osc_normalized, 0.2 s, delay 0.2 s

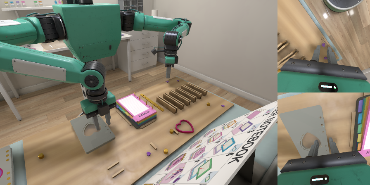R 586 -213 37, 0 -1 -100, 1 100 -1, 34. L 473 265 56, 1 0 -100, -70 71 -1, 23. Base. Camera 996 -348 449, -67 50 -55, 60 80 0

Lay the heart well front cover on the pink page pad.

[0.000, 0.000, 0.000, 0.000, 0.000, 0.000, 0.99, 0.000, 0.000, 0.000, 0.000, 0.000, 0.000, 0.58, 0.000, 0.000, 0.000]
